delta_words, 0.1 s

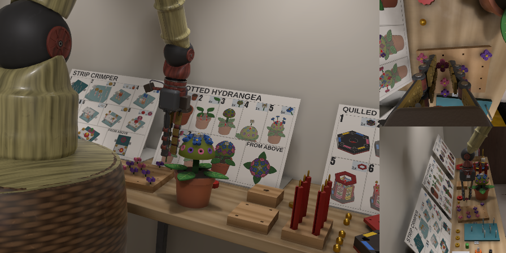R -39 312 1230, -4 100 8, -35 6 -93, 23. Base. Camera 412, 2 19 98, 100 -8 0

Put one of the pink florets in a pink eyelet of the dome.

R right 11 up 49 near 27 tipaway 8 cw 4 tipleft 4 close 1 B500500500
